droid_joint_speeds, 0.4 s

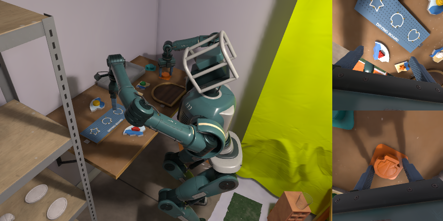R joints 32 120 -46 111 -69 72 -118, 275 -532 858, 1 -1 -100, -89 -46 0, 67. L joints 122 13 -98 76 -59 98 -117, 461 21 1022, 0 0 -100, 0 -100 0, 110. Torso joints 244. Base. Camera 185 950 1765, 3 -77 -64, -99 -10 7

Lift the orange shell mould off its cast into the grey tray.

[0.00, 0.00, 0.00, 0.00, 0.00, 0.00, 0.00, 0.52, 0.00, 0.00, 0.00, 0.00, 0.00, 0.00, 0.00, 0.00, 0.000, 0.000, 0.000, 0.000]
